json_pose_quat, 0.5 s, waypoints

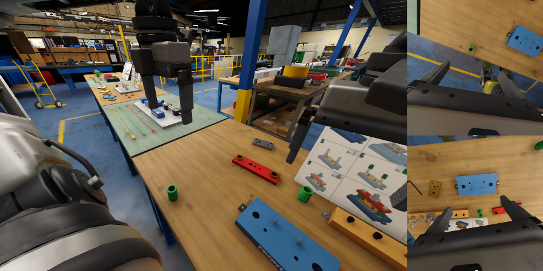R 342 4 277, 0 0 -100, 0 100 0, 110. L 266 304 320, 0 0 -100, 0 -100 0, 110. Base. Head 42 32. Camera 107 60 430, 63 56 -53, 66 -75 0
{"right": {"position": [0.342, 0.004, 0.277], "rotation": [0.000, 0.000, -1.000, 0.000], "gripper": 0.110}, "left": {"position": [0.266, 0.304, 0.320], "rotation": [0.000, 1.000, 0.000, -0.001], "gripper": 0.110}, "base": [0.000, 0.000, 0.000], "head": [0.726, 0.559]}

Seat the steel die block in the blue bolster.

{"right": {"position": [0.342, 0.005, 0.277]}, "left": {"rotation": [0.000, 1.000, 0.000, 0.000]}, "base": [0.024, -0.002, -0.175]}
